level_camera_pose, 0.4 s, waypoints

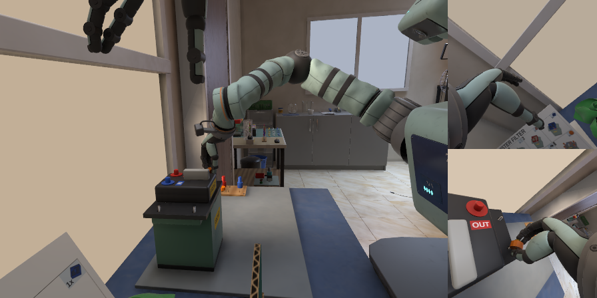R -41 209 696, 0 100 -1, -43 0 90, 22, tips 13 23 104, 20 58 105, 5 58 105. L -71 -32 275, -34 94 5, 93 34 -14, 81, tips 13 10 103, 18 -89 104, 3 -90 105. Base. Camera 413, -1 22 98, 100 4 0
R490552424500600499457500590022t500500500i500500500m500500500 L482492319466594505593534486081t500500500i500500500m500500500 B500500500

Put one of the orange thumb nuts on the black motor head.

R490552424500600499457501590028t500496500i500501501m500502500
